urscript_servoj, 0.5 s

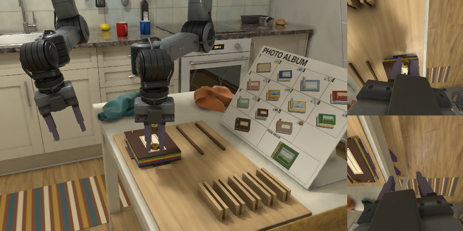R joints -13 -10 -5 107 7 -97 -23, 342 -134 912, -7 20 -98, 33 -92 -21, 60. L joints 4 1 -34 90 50 -93 -14, 402 97 897, 1 0 -100, 3 -100 0, 21. Torso joints 612. Base. Camera 1111 114 1283, -92 4 -40, 4 100 1
servoj([-0.2311, -0.1692, -0.0954, 1.8609, 0.1224, -1.7010, -0.4072]) # right
rq_move(93) # right
servoj([0.0656, 0.0131, -0.5917, 1.5705, 0.8725, -1.6285, -0.2479]) # left
rq_move(198) # left
set_torso([0.612])
set_base([0.000, 0.000, 0.0000])

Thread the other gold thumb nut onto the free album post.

servoj([-0.2317, -0.1681, -0.0972, 1.8632, 0.1227, -1.7019, -0.4055]) # right
servoj([0.0014, 0.1711, -1.0252, 1.7580, 1.2094, -1.6619, 0.5052]) # left
rq_move(255) # left
set_base([0.000, 0.000, 0.0001])
